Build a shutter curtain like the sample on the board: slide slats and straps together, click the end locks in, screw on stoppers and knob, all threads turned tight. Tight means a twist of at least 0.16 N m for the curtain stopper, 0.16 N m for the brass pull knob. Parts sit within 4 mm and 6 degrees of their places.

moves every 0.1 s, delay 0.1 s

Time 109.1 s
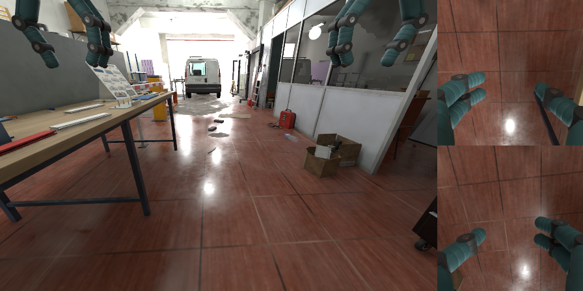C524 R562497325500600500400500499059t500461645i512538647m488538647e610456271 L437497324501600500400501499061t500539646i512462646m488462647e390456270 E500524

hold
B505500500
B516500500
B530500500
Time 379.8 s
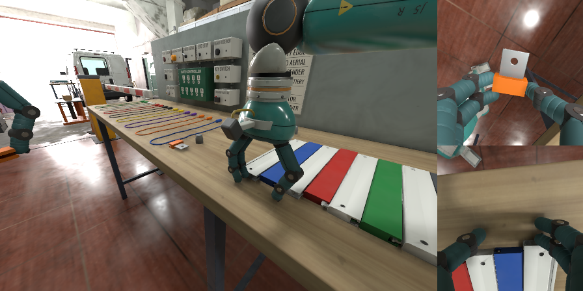C524 R520548310500600500432500573059t500461645i512537646m488538647e589485284 L423527295499600500528500596032t500526645i512474646m488479646e369467245 E500524

R504500503
hold
R500500500
hold
R500499500
R498490498
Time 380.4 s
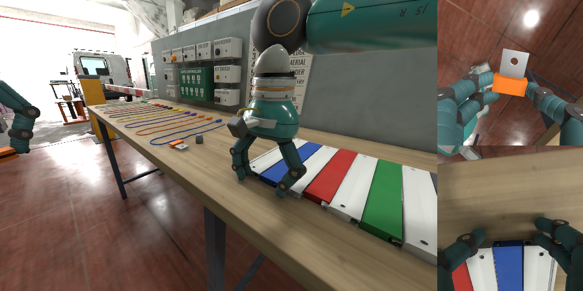C524 R521548310501600500432500573059t500461645i512537646m488538647e589485284 L423527295499600500528500596032t500526645i512474646m488479646e369467245 E500524

R496482496500502500500
R499483497500508500500
R504489500500517500500
R511494503500531500500
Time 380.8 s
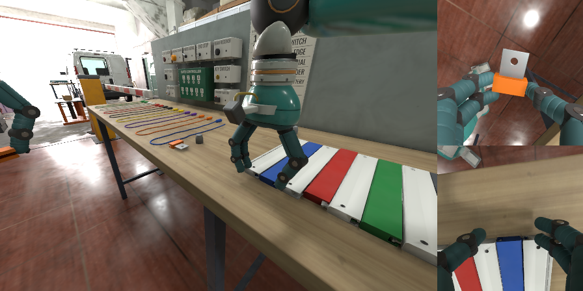C524 R520542309501600500439500579059t500461645i512537646m488538647e590482284 L423527295499600500528500596032t500526645i512474646m488479646e369467245 E500524

R517497506500542500500
R519499507500547500500
R520500508500549500500
R520500508500550500500
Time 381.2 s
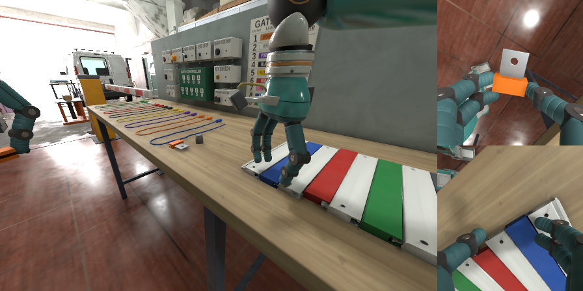C524 R527541311500600500497500600059t500461645i512537646m488538647e595482282 L423527295499600500528500596032t500526645i512474646m488479646e369467245 E500524

R521500508500550500500
R520500508501549500500
R520500507501549500500
R520500507500550500500
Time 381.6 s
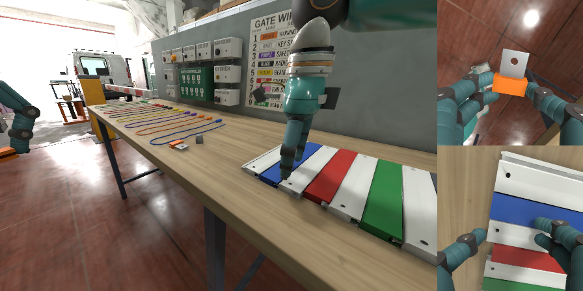C524 R536541315500600500567500575059t500461645i512537646m488538647e601483278 L423527295499600500528500596032t500526645i512474646m488479646e369467245 E500524

R520500508500549500500
R521500508500549500500
R520500507500549500500
R520499507500550500500
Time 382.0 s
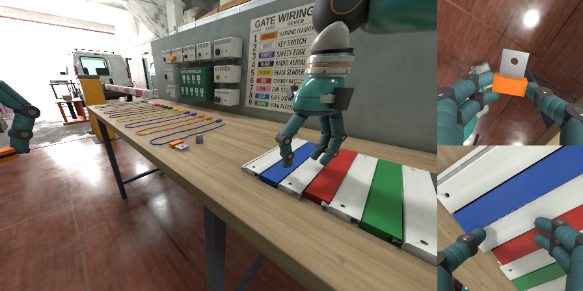C524 R546541319499600500600501500059t500461645i512537646m488538647e606483275 L423527295499600500528500596032t500526645i512474646m488479646e369467245 E500524

R520500508500550499500
R520500508500550499500
R520500508500549500500
R520500507500549500500
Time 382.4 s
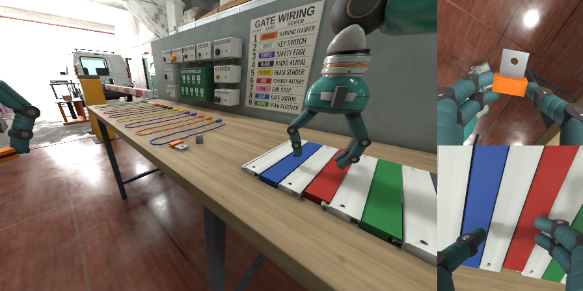C524 R555541322500600500573500431059t500461645i512537646m488538647e610483273 L423527295499600500528500596032t500526645i512474646m488479646e369467245 E500524

R520500507500549500500
R520500508500550500500
R520500508500549500500
R520500507500549499500
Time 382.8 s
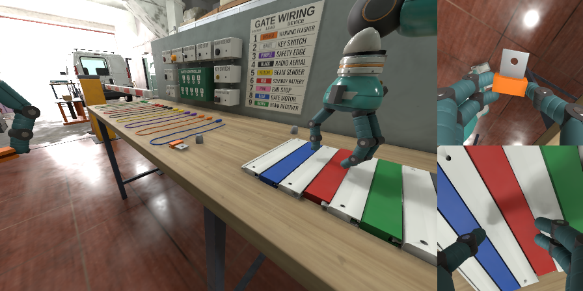C524 R563541325499600500515500401059t500461645i512537646m488538647e613483270 L423527295499600500528500596032t500526645i512474646m488479646e369467245 E500524

R520500507500550499500
R520500507500550500500
R520500508500549500500
R520500508500549500500
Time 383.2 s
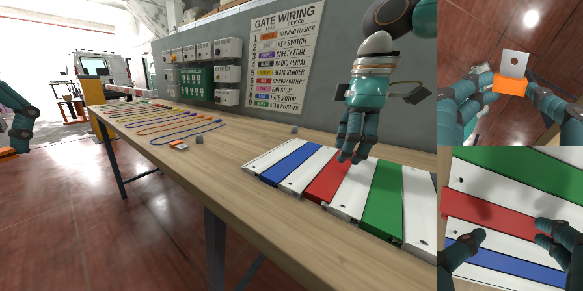C524 R572541328500600500443500418059t500461645i512537646m488538647e615484268 L423527295499600500528500596032t500526645i512474646m488479646e369467245 E500524

R519500507500549500500
R519500507500549500500
R520500508500549499500
R520500508499549499500
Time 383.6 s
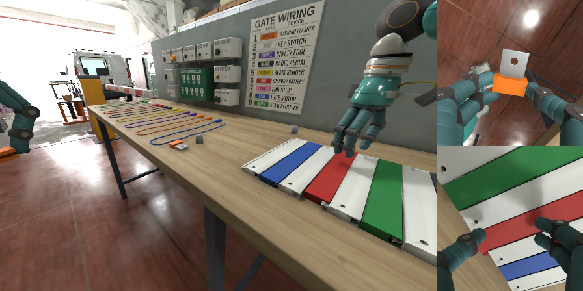C524 R581541332500600500402500478059t500461645i512537646m488538647e616484267 L423527295499600500528500596032t500526645i512474646m488479646e369467245 E500524

R520500507500549500500
R519500507500548500500
R519500507500545500500
R514500505500535500500
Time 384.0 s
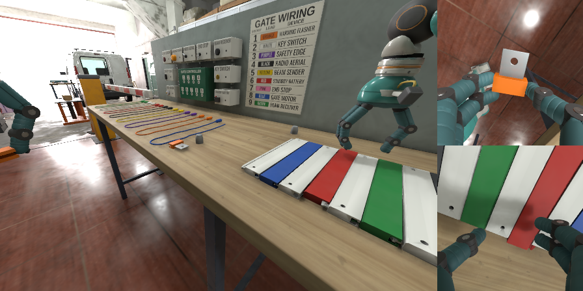C524 R590540336500600500417500556059t500461645i512537646m488538647e616484266 L423527295499600500528500596032t500526645i512474646m488479646e369467245 E500524

R509500503500524499500
R505500502500512499500
hold
R500500500500500500500
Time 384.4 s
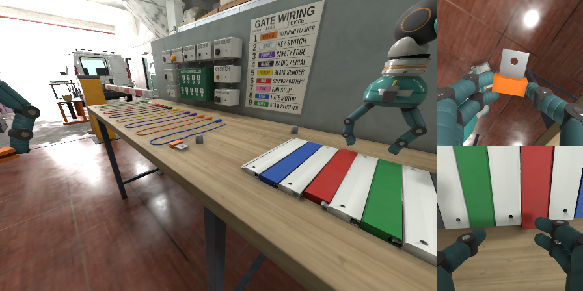C524 R593540336500600500432500573059t500461645i512537646m488538647e616484266 L423527295499600500528500596032t500526645i512474646m488479646e369467245 E500524

hold
R500500501
R506502505
R512505510
R514507513500499500500
